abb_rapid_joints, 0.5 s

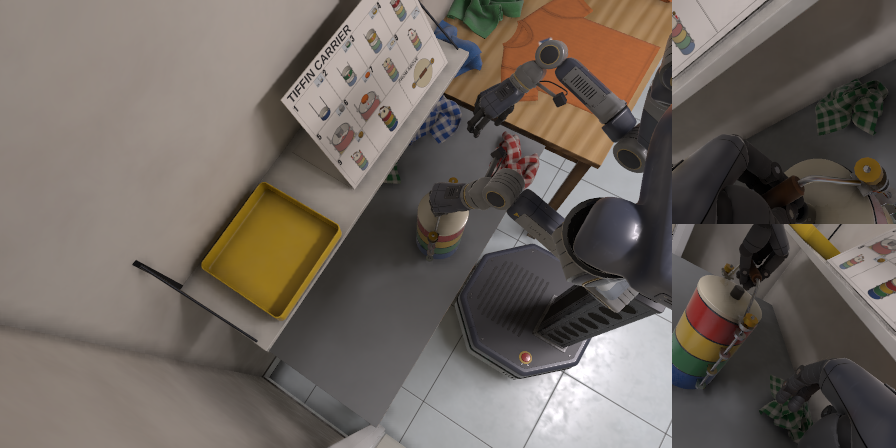R joints -11 -3 27 103 48 -86 -73, 395 -143 263, 11 18 -98, 48 85 21, 59, tips 15 10 124, 24 84 125, 7 84 125, -10 40 66, -21 40 60. L joints 43 -23 -58 118 -35 -70 23, 374 116 277, 0 0 -100, -97 -25 0, 0, tips 16 -46 122, 25 -51 126, 5 -40 119, -10 -42 57, -22 -41 52. Torso joints 843. Base. Camera 207 579 1484, 29 -21 -93, -82 -55 -13
T_ROB_R: MoveAbsJ [-11.3,-2.6,27.0,103.4,48.4,-86.3,-72.5], vmax, fine, tool0;
T_ROB_R: g_MoveTo 58.9;
T_ROB_R: Set_thumb [14.6,9.8,124.0];
T_ROB_R: Set_index [24.1,83.6,125.1];
T_ROB_R: Set_middle [6.6,83.8,125.0];
T_ROB_R: Set_ring [-9.9,40.3,65.9];
T_ROB_R: Set_little [-21.1,39.5,59.6];
T_ROB_L: MoveAbsJ [42.7,-23.3,-58.4,118.0,-34.7,-70.0,23.0], vmax, fine, tool0;
T_ROB_L: g_MoveTo 0.0;
T_ROB_L: Set_thumb [16.3,-46.3,121.6];
T_ROB_L: Set_index [24.6,-51.3,125.6];
T_ROB_L: Set_middle [5.1,-40.0,118.7];
T_ROB_L: Set_ring [-9.6,-41.6,56.6];
T_ROB_L: Set_little [-21.6,-40.9,51.5];
Set_torso [842.6];
Set_base [0.0,0.0,0.0];

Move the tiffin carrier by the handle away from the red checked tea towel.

T_ROB_R: MoveAbsJ [-11.3,-2.7,27.0,103.5,48.5,-86.2,-72.6], vmax, fine, tool0;
T_ROB_R: g_MoveTo 59.0;
T_ROB_R: Set_thumb [14.8,10.2,123.9];
T_ROB_R: Set_index [24.0,83.1,125.1];
T_ROB_R: Set_middle [6.6,83.2,125.1];
T_ROB_R: Set_ring [-9.9,40.0,65.3];
T_ROB_R: Set_little [-20.9,39.6,59.8];
T_ROB_L: MoveAbsJ [43.6,-22.1,-61.0,120.1,-34.8,-73.5,22.9], vmax, fine, tool0;
T_ROB_L: g_MoveTo 0.3;
T_ROB_L: Set_thumb [19.3,-75.3,104.6];
T_ROB_L: Set_index [17.5,-29.3,114.2];
T_ROB_L: Set_middle [4.2,-33.9,114.1];
T_ROB_L: Set_ring [-10.6,-42.6,55.6];
T_ROB_L: Set_little [-21.6,-41.9,50.5];
